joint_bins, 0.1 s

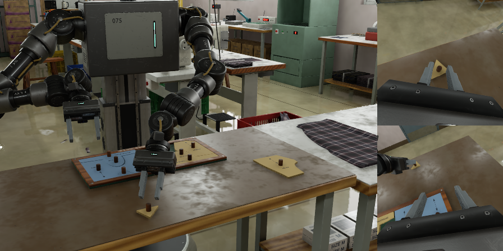R joints 29 49 -62 144 6 -95 -111, 456 -248 141, 76 -6 -65, -8 -100 0, 70. L joints 65 -7 -85 47 -22 -30 -97, 724 -122 48, 66 -38 -65, -50 -87 0, 32. Torso joints 755. Camera 1723 -382 563, -89 33 -30, 35 94 -1

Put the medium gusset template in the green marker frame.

128 128 128 128 128 128 128 161 127 124 127 119 131 133 126 74 128
